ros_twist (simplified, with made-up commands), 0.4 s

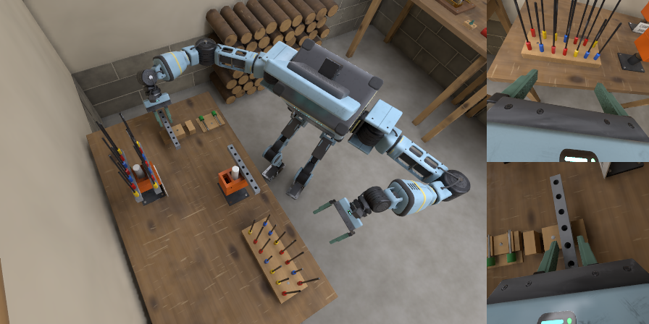R 553 -508 842, 22 57 -79, 93 -37 -1, 36. L 514 312 894, 72 -38 -57, -47 -88 0, 110. Base. Camera 948 182 1876, -40 -25 -88, -63 78 7

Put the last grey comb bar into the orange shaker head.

right_twist: {linear: {x: 0.002, y: 0.008, z: -0.033}, angular: {x: 0.00, y: 0.00, z: 0.00}}
right_gripper: {position: 0.036}
left_twist: {linear: {x: 0.000, y: 0.000, z: 0.000}, angular: {x: 0.00, y: 0.00, z: 0.00}}
left_gripper: {position: 0.110}
cmd_vel: {linear: {x: 0.000, y: 0.000}, angular: {z: 0.000}}
